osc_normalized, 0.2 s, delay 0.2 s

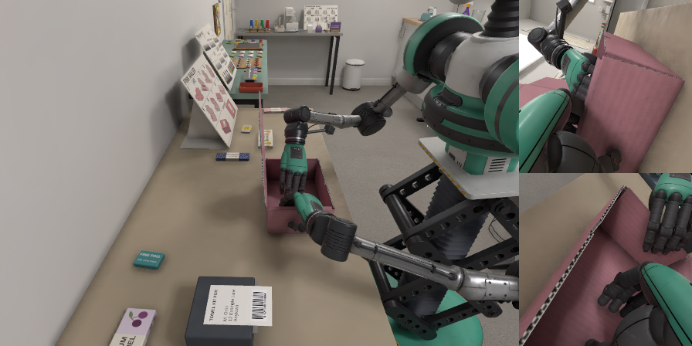R 441 -39 19, 10 2 -99, -2 100 1, 40, tips 15 20 125, 21 74 126, 4 75 125, -13 75 122, -27 77 109. L 463 125 45, 52 -42 -74, 21 91 -37, 10, tips 18 -37 123, 20 -63 124, 4 -61 125, -13 -62 121, -28 -65 109. Base. Camera 530 701 560, 2 -84 -55, -100 -2 0

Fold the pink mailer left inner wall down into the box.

[0.000, 0.000, 0.000, 0.000, 0.000, 0.000, 0.21, 0.000, 0.001, -0.006, 0.000, 0.000, 0.000, 0.000, 0.000, 0.000, 0.000, 0.000, 0.000, 0.000, 0.000, 0.000, 0.002, 0.004, 0.000, 0.000, 0.000, 0.000, 1.00, 0.000, 0.000, 0.000, 0.000, 0.000, 0.000, 0.000, 0.000, 0.000, 0.000, 0.000, 0.000, 0.000, 0.000, 0.000, 0.000, 0.000, 0.000]
